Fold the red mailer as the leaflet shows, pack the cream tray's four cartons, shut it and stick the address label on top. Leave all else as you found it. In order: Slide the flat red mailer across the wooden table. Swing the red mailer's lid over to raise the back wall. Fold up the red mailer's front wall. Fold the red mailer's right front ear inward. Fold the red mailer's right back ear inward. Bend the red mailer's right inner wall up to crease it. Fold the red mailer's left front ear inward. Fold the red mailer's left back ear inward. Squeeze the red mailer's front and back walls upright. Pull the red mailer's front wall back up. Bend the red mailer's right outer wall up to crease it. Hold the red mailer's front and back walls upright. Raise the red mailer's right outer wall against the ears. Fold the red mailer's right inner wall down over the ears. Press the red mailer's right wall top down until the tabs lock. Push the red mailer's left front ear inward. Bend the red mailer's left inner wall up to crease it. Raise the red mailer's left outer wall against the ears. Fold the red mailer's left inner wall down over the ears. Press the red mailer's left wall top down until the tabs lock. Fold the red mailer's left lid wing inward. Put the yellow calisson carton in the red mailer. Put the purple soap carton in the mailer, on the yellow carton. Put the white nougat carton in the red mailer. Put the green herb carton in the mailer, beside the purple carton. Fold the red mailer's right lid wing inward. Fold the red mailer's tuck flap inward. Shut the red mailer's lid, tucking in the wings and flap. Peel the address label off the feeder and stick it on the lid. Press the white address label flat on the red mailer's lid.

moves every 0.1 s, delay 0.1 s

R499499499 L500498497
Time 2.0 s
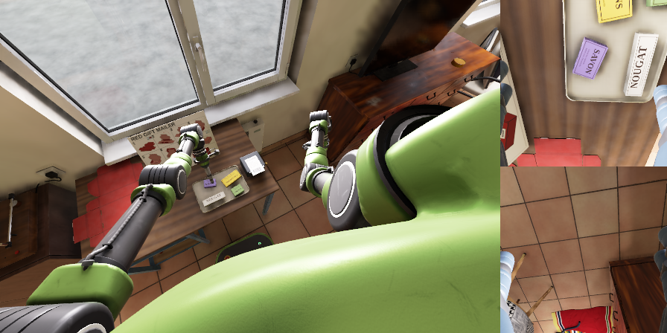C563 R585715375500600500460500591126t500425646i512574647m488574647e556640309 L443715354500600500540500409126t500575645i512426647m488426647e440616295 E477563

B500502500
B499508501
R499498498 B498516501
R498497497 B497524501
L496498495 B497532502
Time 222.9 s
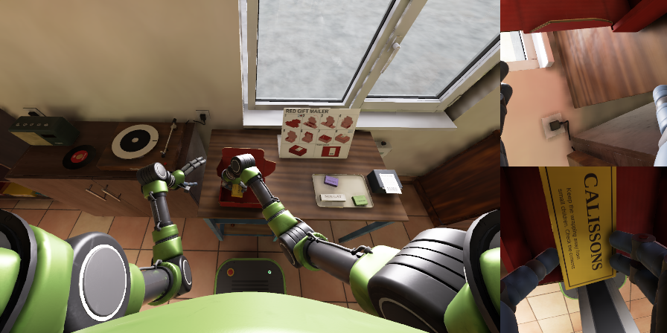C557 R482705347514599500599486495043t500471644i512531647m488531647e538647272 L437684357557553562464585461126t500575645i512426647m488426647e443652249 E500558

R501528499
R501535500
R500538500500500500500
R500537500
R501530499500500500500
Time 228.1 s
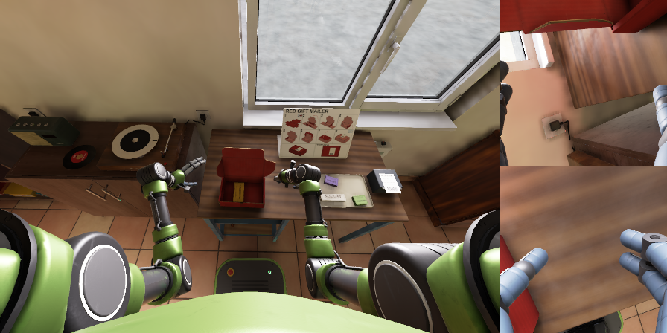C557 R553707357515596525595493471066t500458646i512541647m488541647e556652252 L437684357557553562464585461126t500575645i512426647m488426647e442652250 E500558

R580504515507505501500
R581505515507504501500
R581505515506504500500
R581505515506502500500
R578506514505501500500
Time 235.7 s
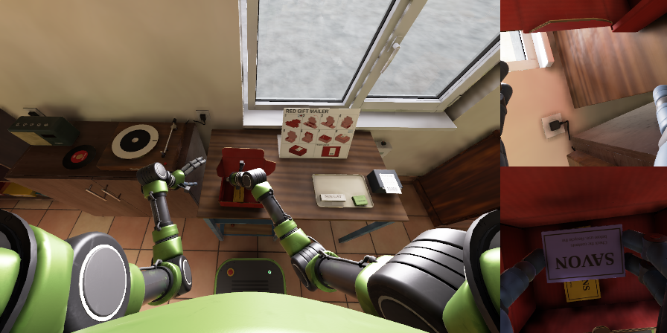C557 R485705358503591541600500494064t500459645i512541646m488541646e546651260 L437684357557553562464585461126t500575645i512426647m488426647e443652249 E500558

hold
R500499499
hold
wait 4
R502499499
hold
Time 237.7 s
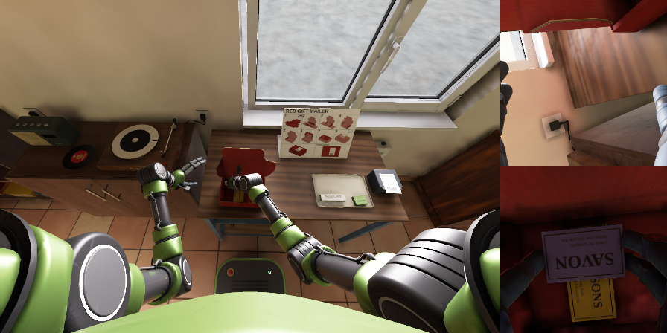C557 R484719359502591541600500495064t500459645i512541646m488541646e544650262 L437684357557553562464585461126t500575645i512426647m488426647e442652249 E500558

R501510499
hold
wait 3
R500500499t500508499i500493499m500493499
Rt500501500i500499500m500499500
Rt500498500i500502500m500502500
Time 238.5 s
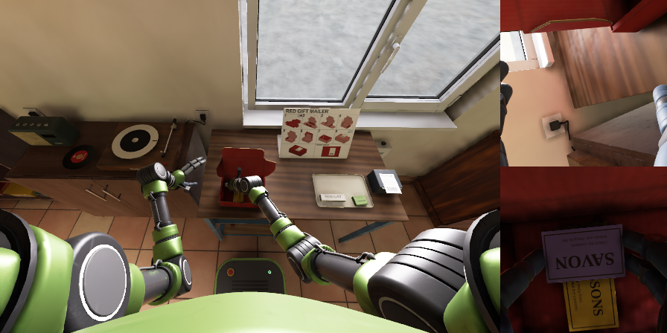C557 R484721359502591541600500495065t500459645i512541646m488541646e544650263 L437684357557553562464585461126t500575645i512426647m488426647e442652250 E500558

Rt500497500i500503500m500503500
Rt500497500i500504500m500504500
Rt500493500i500506500m500506500
R501499499
Rt500496500
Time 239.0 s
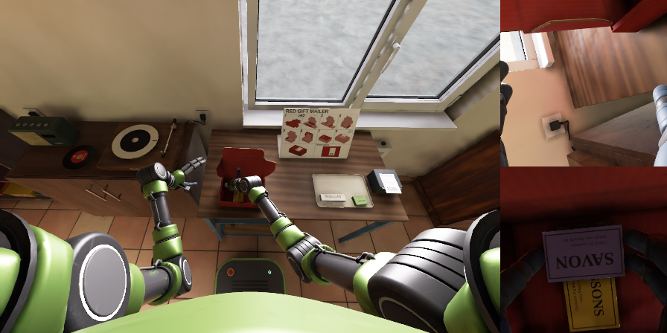C557 R484721359502591541600500495076t500453645i512546647m488546647e544650263 L437684357557553562464585461126t500575645i512426647m488426647e442652250 E500558

hold
hold
R501496499
R501489499
R501479500
R501470500
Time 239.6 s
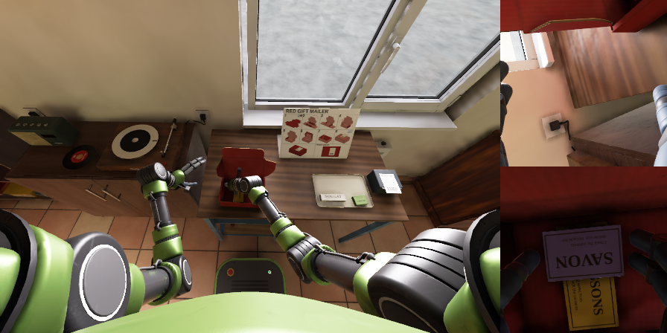C557 R484719359502591541600500495081t500451645i512548647m488548646e544650263 L437684357557553562464585461126t500575645i512426647m488426647e442652250 E500558

R510466498499503501500
R526467496497510502500
R546473493495517503500
R561481492493523503500
R572488491492526503500
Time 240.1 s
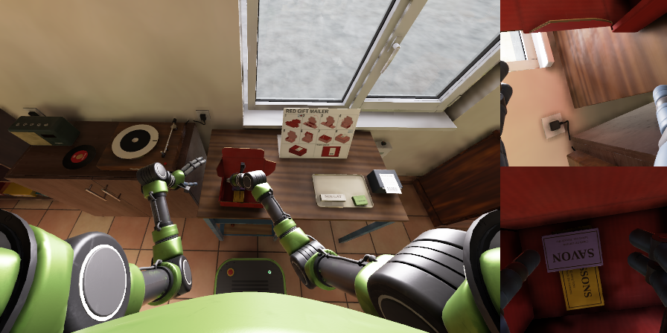C557 R495708358505593536598502481081t500451645i512548647m488549646e549652257 L437684357557553562464585461126t500575645i512426647m488426647e443652250 E500558

R576493491492528502500
R578495491492528501500
R578496491491528500500
R578498492491528499500
R578499492491529499500
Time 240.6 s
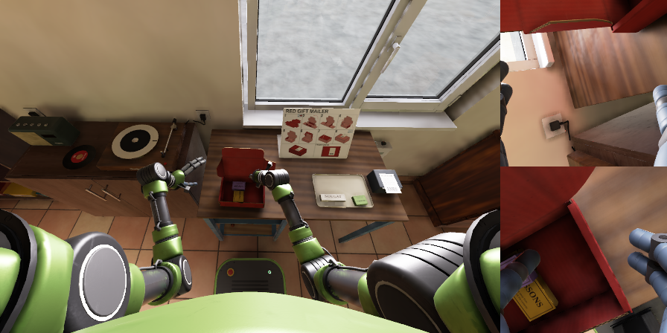C557 R524706354514597522585500447081t500451645i512548647m488549646e554653249 L437684357557553562464585461126t500575645i512426647m488426647e442652250 E500558

R579500492491529499500
R579501491491529499500
R580502491491529500500
R580503491492530501500
R580504491492530503500
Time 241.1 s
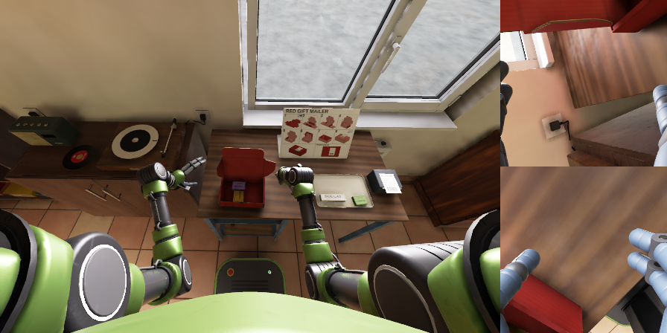C557 R552706352518598505561493421081t500451645i512548647m488549646e555653248 L437684357557553562464585461126t500575645i512426647m488426647e442652250 E500558

R580506491492531503500
R579507491492530504500
R579509491491530505500
R577510491491529505500
R574510491491527505500
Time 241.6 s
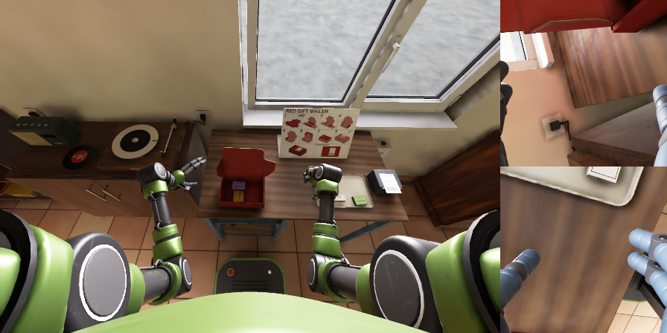C557 R582709348510599488526486404081t500451645i512548647m488549646e559652256 L437684357557553562464585461126t500575645i512426647m488426647e442652250 E500558

R564508491491523504500
R552506492493518504500
R536504494494512502500
R520502496497507501500
hold
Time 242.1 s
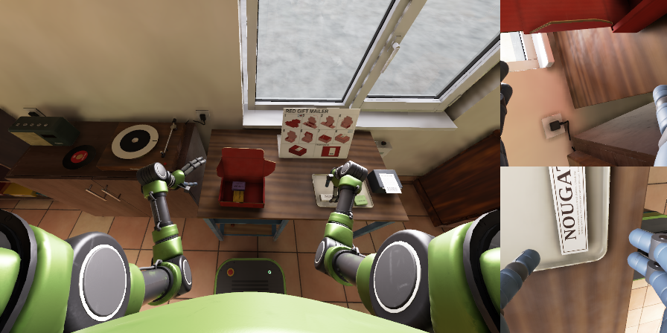C557 R604712345499597476500476403081t500451645i512548647m488549646e565650264 L437684357557553562464585461126t500575645i512426647m488426647e442652249 E500558

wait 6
R499499500
hold
hold
hold
R500506499t500505500i500496500m500495500
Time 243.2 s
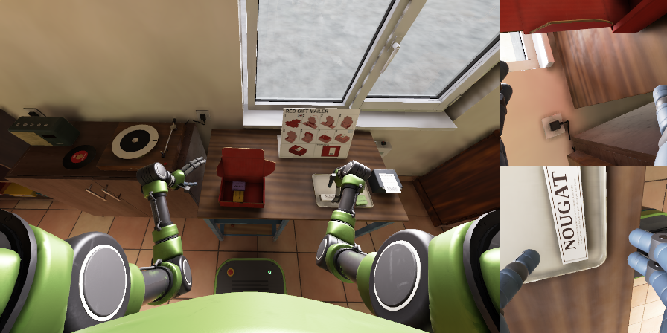C557 R604712345500597476499476403081t500451645i512548647m488549646e565650264 L437684357557553562464585461126t500575645i512426647m488426647e442652250 E500558

R500513499t500506500i500490500m500489500
R501520500i500495500m500495500
R501522500t500506500i500495500m500495500
R501522500t500501500i500499500m500499500
R500521499t500505500i500496500m500496500
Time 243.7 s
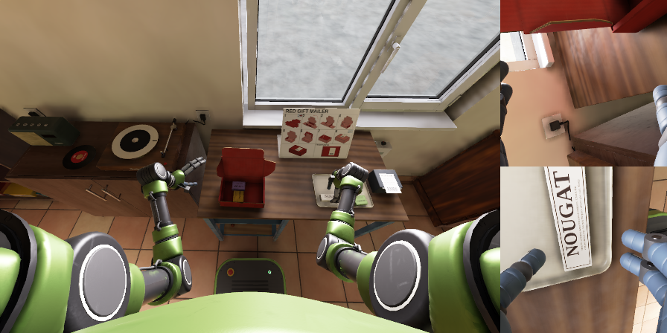C557 R605718345499597475499475403067t500457645i512542647m488541646e566650265 L437684357557553562464585461126t500575645i512426647m488426647e442652250 E500558

R500520499t500503500m500497500
R499518499t500505500m500497500
R499512499t500511499i500492499m500492499
Rt500500501i500499500m500499500
Rt500498500m500501500
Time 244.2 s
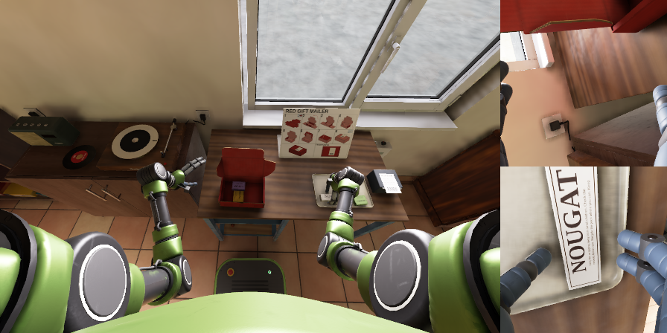C557 R605725345499597476499475403053t500465645i512536646m488535646e566649266 L437684357557553562464585461126t500575645i512426647m488426647e442652249 E500558

R500500499
Rt500497500
Rt500498500
Rt500504500i500496500m500496500
Rt500512500i500488500m500488500
hold
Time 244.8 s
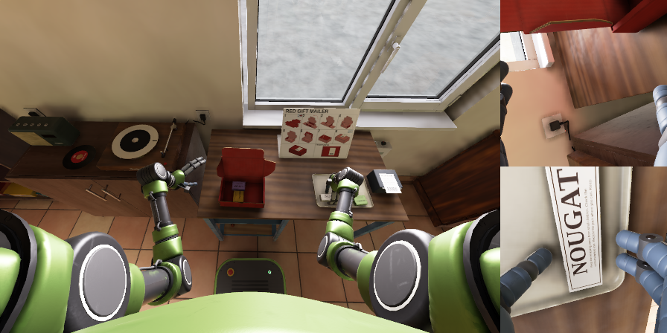C557 R605725345499597476499476403052t500465645i512534647m488534646e566649266 L437684357557553562464585461126t500575645i512426647m488426647e442652250 E500558

Rt500512500i500488500m500488500
Rt500512500i500488500m500488500
Rt500511500i500489500m500488500
Rt500504499i500497499m500498499
Rt500509496i500493497m500494497
